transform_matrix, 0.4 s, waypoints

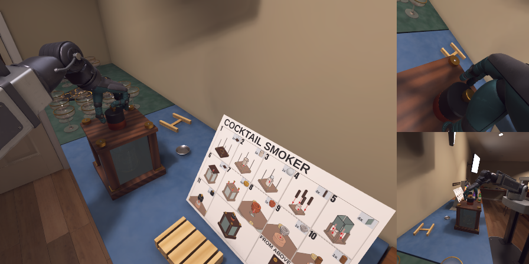R 623 230 1111, 0 0 -100, 99 17 0, 73, tips 15 4 122, 24 92 122, 6 92 123, -9 32 78, -18 32 70. Base. Camera 293 -368 1457, 65 52 -56, 61 -79 -2
matrix: -0.172 0.985 0.003 0.623 0.985 0.172 0.002 0.230 0.002 0.003 -1.000 1.111; gripper: 0.073; thumb: 0.015 0.004 0.122; index: 0.024 0.092 0.122; middle: 0.006 0.092 0.123; ring: -0.009 0.032 0.078; little: -0.018 0.032 0.070
base: 0.000 0.000 0.000

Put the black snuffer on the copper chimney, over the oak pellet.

matrix: -0.174 0.985 0.006 0.622 0.985 0.174 -0.001 0.229 -0.002 0.006 -1.000 1.160; ring: -0.009 0.031 0.077
base: 0.001 0.000 0.000
